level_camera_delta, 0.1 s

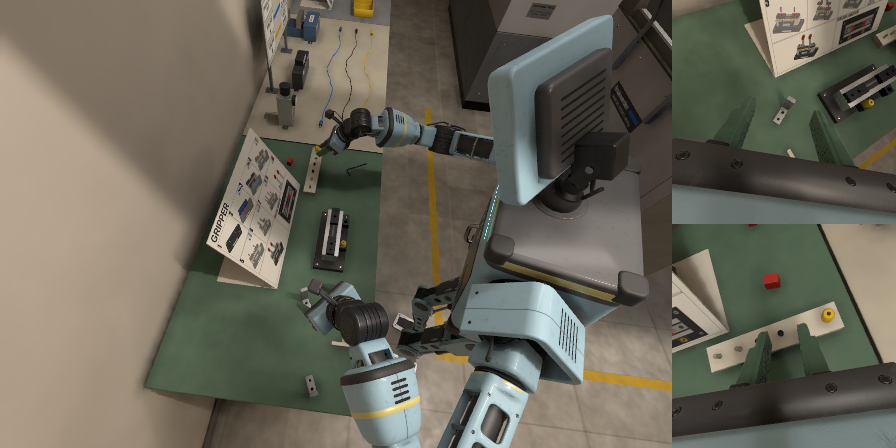R 0 882 873, -60 78 15, 25 1 97, 31. L -8 748 259, -46 74 49, 73 0 69, 62. Base. Camera 984, 5 85 53, 100 -6 0

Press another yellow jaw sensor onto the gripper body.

R490509545500509501500 L500500500 B500500500
